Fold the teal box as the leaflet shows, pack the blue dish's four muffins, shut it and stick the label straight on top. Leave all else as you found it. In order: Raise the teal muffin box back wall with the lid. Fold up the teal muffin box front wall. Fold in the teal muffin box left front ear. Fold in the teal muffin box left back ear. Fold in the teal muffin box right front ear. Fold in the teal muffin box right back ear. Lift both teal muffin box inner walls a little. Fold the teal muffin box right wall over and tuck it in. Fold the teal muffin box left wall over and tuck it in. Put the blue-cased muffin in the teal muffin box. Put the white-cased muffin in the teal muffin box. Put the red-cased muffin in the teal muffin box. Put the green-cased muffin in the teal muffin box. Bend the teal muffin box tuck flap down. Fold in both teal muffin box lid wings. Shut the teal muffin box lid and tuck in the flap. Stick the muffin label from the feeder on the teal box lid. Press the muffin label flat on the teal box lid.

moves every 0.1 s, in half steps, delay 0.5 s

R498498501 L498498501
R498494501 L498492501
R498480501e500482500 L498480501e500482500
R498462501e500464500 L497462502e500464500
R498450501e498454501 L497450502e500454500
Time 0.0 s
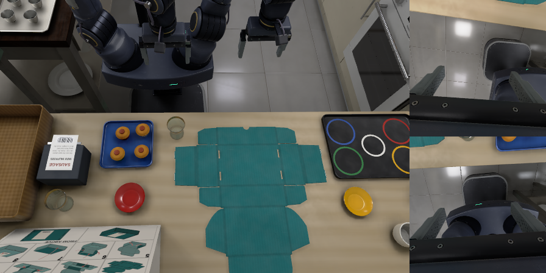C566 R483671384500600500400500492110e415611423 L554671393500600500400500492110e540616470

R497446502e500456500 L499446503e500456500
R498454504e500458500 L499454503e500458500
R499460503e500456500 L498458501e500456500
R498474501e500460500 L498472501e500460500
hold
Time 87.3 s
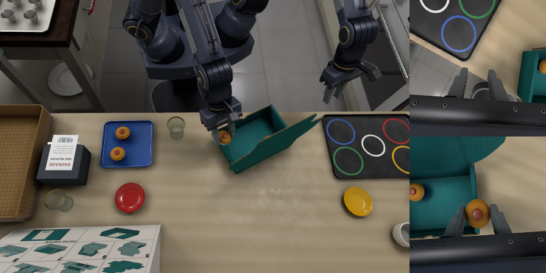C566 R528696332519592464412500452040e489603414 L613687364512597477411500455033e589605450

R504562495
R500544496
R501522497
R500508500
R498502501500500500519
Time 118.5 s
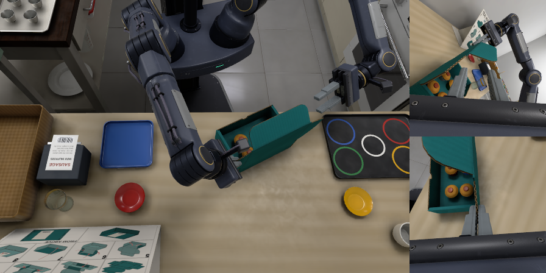C566 R534681308552580530547502412002e475638364 L591667347418515446456422545034e615626447

L508518479475532442500
L508514482478528446500
L505512485481522456500
L504508491488514472500
L501502497495508487500
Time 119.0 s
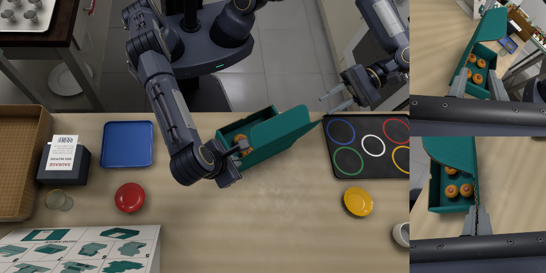C566 R534681308553580530547502412002e475638364 L597671347421549463444464574034e613626440

hold
L498498501
hold
hold
hold
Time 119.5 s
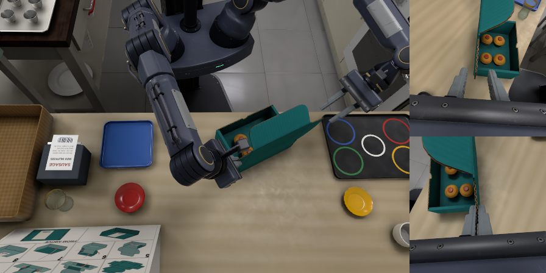C566 R534681308552580530547502412002e475638364 L599675343437571469453497588034e608625435

R498498504
hold
R499498505
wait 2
L487510498
L476522491
L470528488
L472526488500500500466
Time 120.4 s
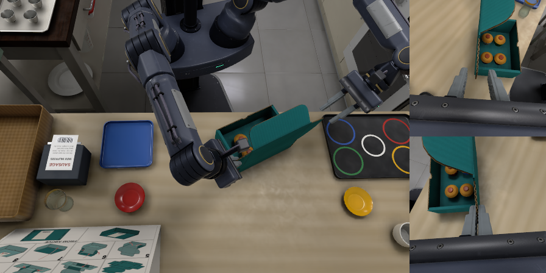C566 R534681308552580530547502412002e475638364 L599675343437571469453498588034e608625434

L483516494
L493506500
hold
hold
hold
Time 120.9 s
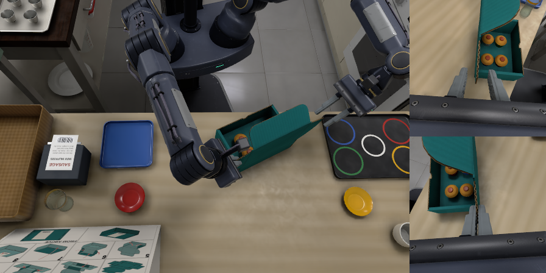C566 R534681309552580530547502412002e475638364 L596678341437571469453498588034e608625433

R498498504500504500500 L498498504500496500500
R495498508500518500500 L495498508500482500500
R494498513498534501500e474430543 L491498512500466500500
R493498520498548501500 L486498515499452498500
R494498522498556501500 L484498516499446498500
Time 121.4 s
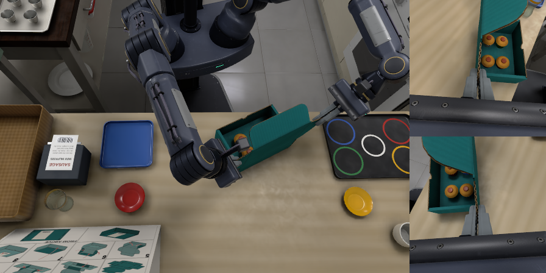C566 R534681309552580530547502412002e475638364 L594681340437571469453497588002e608625433

R497498523498558501500 L483500515501442497500
R499500522498558501500 L481500511501442497500
R500500521498558501500 L480500509502442499500
R502500520500556500500 L480502509502444499500
R504500519500554500500 L479502508502446499500
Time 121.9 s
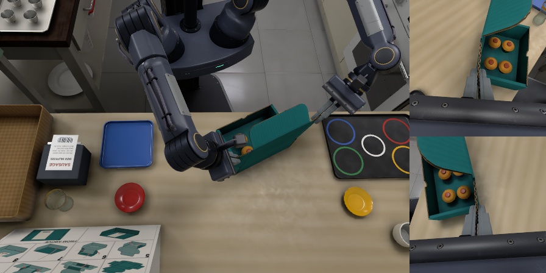C566 R534681311557580518527502404002e470625372 L593681342445571455435498576002e605618441

R506500518498552501500 L481502507500448500500
R507500517498550501500 L481502504500452500500
R508502514500544500500 L482502501500458500500
R510502513500540500500 L483502498500464500511e440482484
R507502512500538500500 L478502499500482500500e463490489
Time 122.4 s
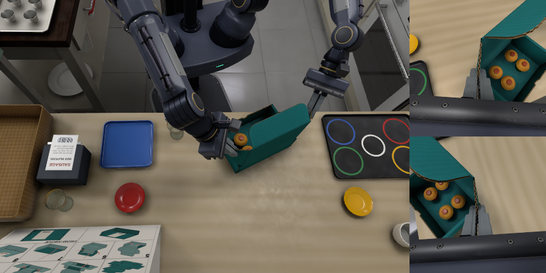C566 R533681315559580489480501402003e464609390 L589681344472571435408499539002e593606454

R508502514497536499500 L475502501500502500517
R509504516496534498500 L472504503500524500500
R512504516495532496500 L470506504500542500520e555516507
R509504516494530494500 L479504508500550500500e563522509
R507506517491528493500 L478502510499554498505
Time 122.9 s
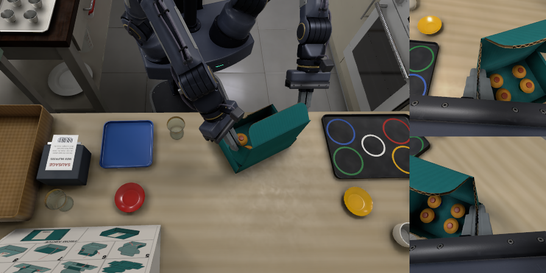C566 R535681319547580462438500422003e470602403 L585681346505571429400500493002e577599454

R506508518489524493500 L480502514496554498500
R504508519488520491500 L481504516496554498506
R500512521484512489500 L483506519496554498500
R498514520479508487500 L483508522495552496504
R494518522475504485500 L483512526495548496500
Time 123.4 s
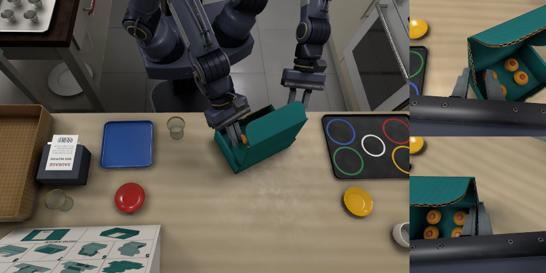C566 R536682322535576445416500446002e481601415 L580682346491570430401501513025e584601456

R494520522472500484500 L483518531494544494500
R493524523468498484500e510506482 L483524531494536494500
R493528523467498483500 L484528528494524494500
R493530523467498483500 L484528524494514494500
R493530520468498484500 L486528520494508494500
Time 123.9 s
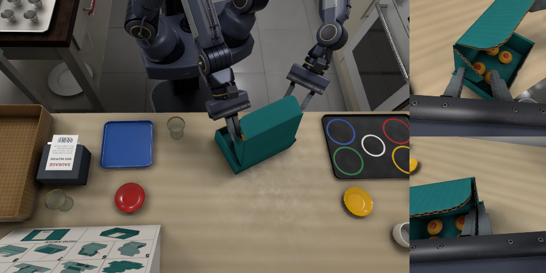C566 R536683326531565431408502460003e490602426 L577684350464569437415503552042e596607457

R496526516472496488500 L490522515
R497520511478492494500 L492514510497502499500
R500512507485492497500 L493506504
R500508504491494501500
R502504503496496500500
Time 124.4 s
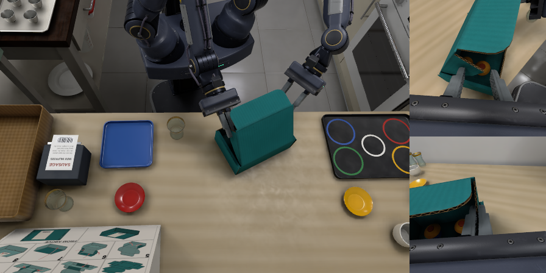C566 R533689332539534414408505460003e495604423 L573690358450568447435511575042e601610457

hold
hold
L511484507502500499500
L529468513502502496525
L540454509509504492500
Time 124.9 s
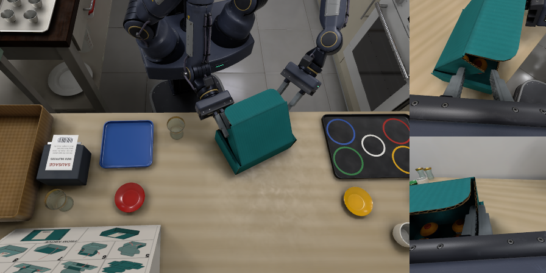C566 R532694334543516411410503457002e506612417 L572693360450568446436514576042e602611458

L542448501518508487500
L526444494528510484500
R497502499 L506440494530510480500
L478444494532510479500
L455452491532512479500
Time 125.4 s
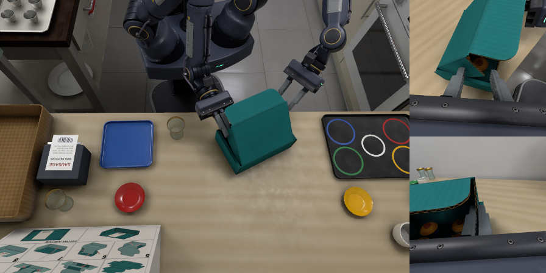C566 R532694334544515412410503456002e507613417 L575690361451568446436514576042e600609460

L438472481532512479500
L432490471532512479500
L428498464532512479500
L427502462530512480500
L431508466530510480500
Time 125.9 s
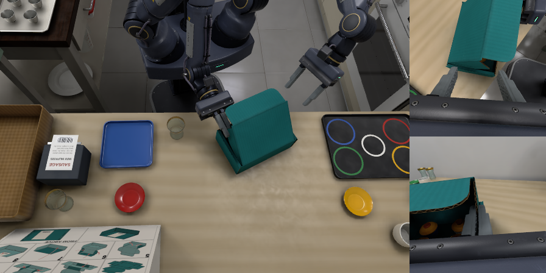C566 R532694334545515412411502455002e507613417 L580676360458585467444505583067e596607455

L439516471529508478500
L451528480526506478500
L463538489522502482505
L481538499517500490500
L489532504511500498500
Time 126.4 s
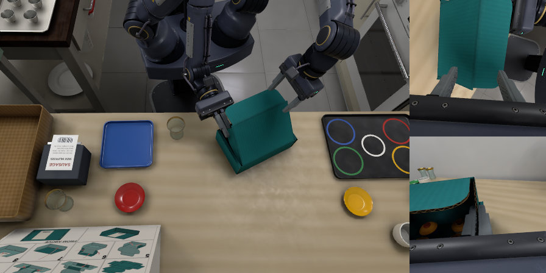C566 R532694334545515412411502455002e507613417 L563672353473596497453489588067e589612432

L496520505505500501500
R498500501502500499522 L498510504
hold
hold
hold
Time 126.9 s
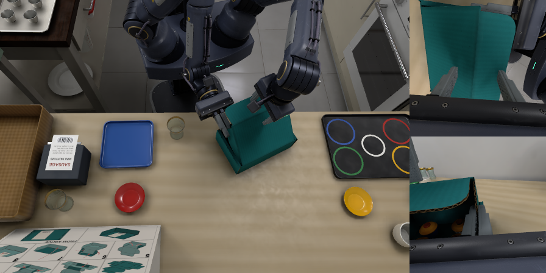C566 R532694334545515412411502455002e507613417 L552679348488598518454478586067e576620413

hold
hold
R498498504
R490496518501500502500
R481492534504500502476
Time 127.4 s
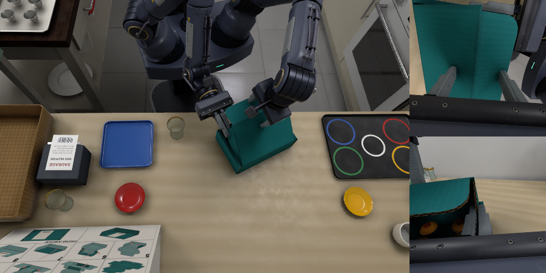C566 R532694334545515412411503455002e507613417 L551683348488597522454475585072e576622411

R473488541511498503500 L498500504499500498500
R468488537519496505500 L499502505496500498500
R468490517532494507500 L497506506494500497500
R471494498543492507500 L496510509492500495503
R477500485551490507500 L494514510491500493500
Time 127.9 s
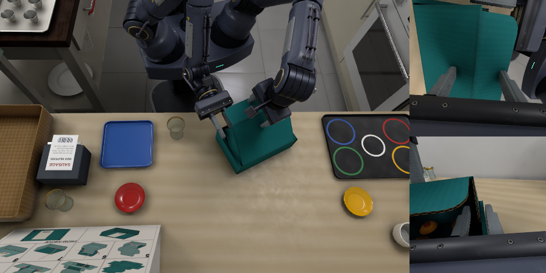C566 R531694335545516412411503455024e506612417 L551683348488597522454475585072e577622412

R484506484553490508500 L495514508490500494500
R493510483546492508500 L497512506491500496500
R501512486539494507500 L497510506494500497500
R506516487536494507500 L497508506496500498500
R509518488534494506500 L499506505497500499500
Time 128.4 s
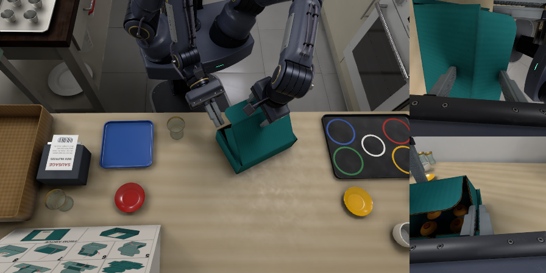C566 R524692341547537420412509453000e484600420 L551684349490598518454479586072e577620414

R511518487534494506500 L498504504497500499500
R517520493530494503500
R519524501519496501500 L499500503
R516526504507498500500
R510526506
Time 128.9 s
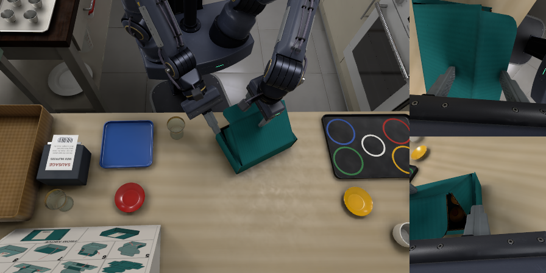C566 R523694337549565441415521453000e459599411 L550687350494599512453487587075e577616418

R502522503
R500522504
R499516503
R499518503
hold
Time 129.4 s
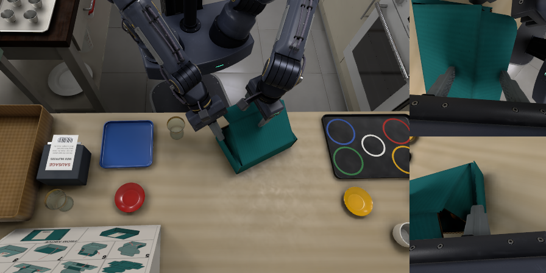C566 R527701334548578460416529455000e454604398 L550687351494599510453488587075e578616418

hold
L502504499492500495497
L505510497482500490492
R499518503 L509512495476500486500
L509512492473500486486
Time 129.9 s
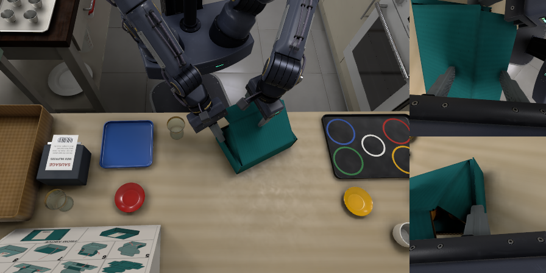C566 R527703335549577460416530455000e455605396 L550687351494599510453488587075e578616418

L508512490474500487500
L508510490476500486490
L509510488479500487500
L509508488481500491490
L507508489481500491491
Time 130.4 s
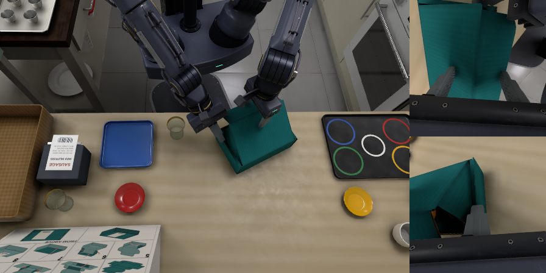C566 R527703335549577460416530455000e455605396 L551689350500600500453500588075e577613422

L507508491482500490500
L506512494482500490500
L502516499482500490500
L499518503483498491500
L499520505487498494504
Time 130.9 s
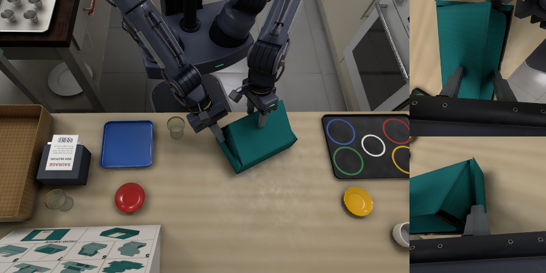C566 R527703335549577459416530455000e455605396 L552691348510598481454522586049e576609427

L498520508
L496520509
L496518509505500501500
L496516509513500506505
L495510512520500511500
